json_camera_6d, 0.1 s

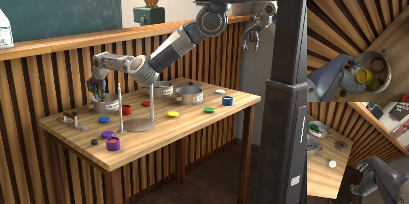R 503 -281 1682, 3 94 34, -50 -28 82, 53, tips 15 13 124, 24 81 125, 6 81 125, -10 40 66, -22 39 59. L -262 -23 1581, 2 94 34, 49 29 -82, 53, tips 14 -12 124, 24 -80 125, 6 -80 125, -9 -41 58, -22 -40 52. Base. Camera 579, -2 -94 -34
{"right": {"position": [0.503, -0.281, 1.682], "rotation": [-0.866, 0.192, -0.462, -0.500, -0.281, 0.819], "gripper": 0.053, "thumb": [0.015, 0.013, 0.124], "index": [0.024, 0.081, 0.125], "middle": [0.006, 0.081, 0.125], "ring": [-0.010, 0.040, 0.066], "little": [-0.022, 0.039, 0.059]}, "left": {"position": [-0.262, -0.023, 1.581], "rotation": [0.869, -0.180, 0.461, 0.495, 0.287, -0.820], "gripper": 0.053, "thumb": [0.014, -0.012, 0.124], "index": [0.024, -0.080, 0.125], "middle": [0.006, -0.080, 0.125], "ring": [-0.009, -0.041, 0.058], "little": [-0.022, -0.040, 0.052]}, "base": [0.000, 0.000, 0.000]}

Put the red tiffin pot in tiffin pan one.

{"right": {"position": [0.503, -0.281, 1.682], "rotation": [-0.866, 0.193, -0.462, -0.500, -0.281, 0.819], "gripper": 0.053, "thumb": [0.015, 0.013, 0.124], "index": [0.024, 0.081, 0.125], "middle": [0.006, 0.080, 0.125], "ring": [-0.010, 0.040, 0.066], "little": [-0.022, 0.039, 0.059]}, "left": {"position": [-0.231, -0.042, 1.559], "rotation": [0.871, -0.186, 0.455, 0.491, 0.287, -0.822], "gripper": 0.053, "thumb": [0.015, -0.013, 0.124], "index": [0.024, -0.081, 0.125], "middle": [0.006, -0.081, 0.125], "ring": [-0.009, -0.040, 0.064], "little": [-0.021, -0.039, 0.057]}, "base": [0.000, 0.000, 0.000]}
